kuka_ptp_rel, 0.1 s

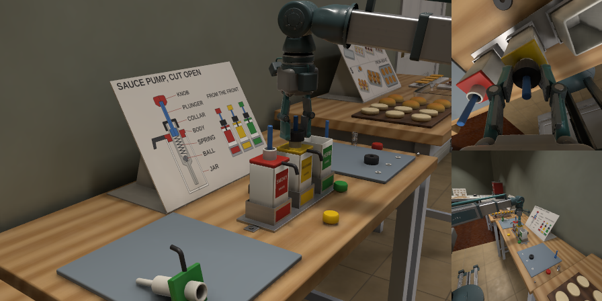R joints -10 97 101 100 0 -97 -142, 696 113 162, 0 0 -100, -48 -88 0, 37. Torso joints 639. Base. Camera 225 993 425, 57 -77 -29, -80 -59 -1

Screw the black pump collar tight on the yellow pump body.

PTP_REL {A1 0.00, A2 0.00, A3 0.0, A4 0.0, A5 0.00, A6 -0.01, A7 11.60}
GRIP(27.5)
